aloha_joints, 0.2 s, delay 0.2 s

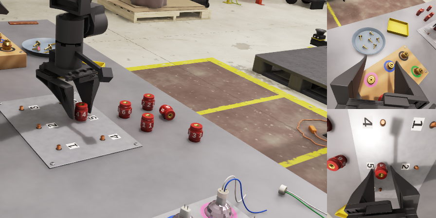R joints 31 22 100 57 90 -80, 384 -154 25, 0 0 -100, -93 -37 0, 46. L joints -49 -15 143 45 39 100, 315 352 109, 64 -45 -62, -57 -82 2, 75. Camera 60 -1019 454, 48 78 -40, 87 -47 12
[-0.862, -0.261, 2.504, 0.782, 0.676, 1.739, 1.00, 0.545, 0.389, 1.746, 1.003, 1.572, -1.401, 0.61]

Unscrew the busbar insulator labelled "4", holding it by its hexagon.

[-0.862, -0.261, 2.504, 0.782, 0.676, 1.739, 1.00, 0.489, 0.509, 1.570, 1.055, 1.568, -0.574, 0.61]
